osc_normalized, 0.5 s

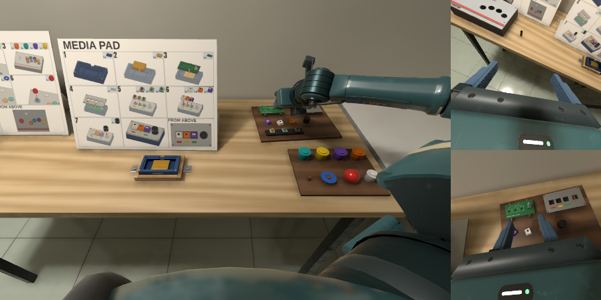R 511 -482 81, 66 -30 -69, -41 -91 1, 50. L 415 377 208, 74 -19 -64, -25 -97 -1, 110. Base. Head -29 45. Camera 100 -39 455, 62 -34 -71, -48 -88 0

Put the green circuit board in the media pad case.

[0.125, -0.112, -0.100, -0.006, -0.010, 0.001, 0.09, 0.000, 0.000, 0.000, 0.000, 0.000, 0.000, -1.00, 0.000, 0.000, 0.000, 0.000, 0.000]
